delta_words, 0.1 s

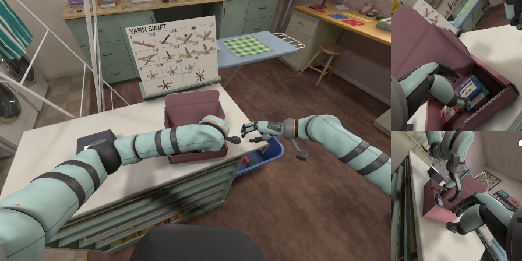R 182 452 327, -44 88 17, -82 -47 32, 24, tips 13 21 104, 18 57 105, 4 58 105. L 32 482 350, -1 100 7, 16 8 -98, 52, tips 12 -6 104, 18 -71 106, 3 -71 105. Base. Camera 551, 0 78 62, 100 1 0

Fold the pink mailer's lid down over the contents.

R right 0 open 1t500500500i500501500m500500500 L left 20 up 19 near 18 tipaway 1 close 1t500500500i500500500m500500500 B500500500
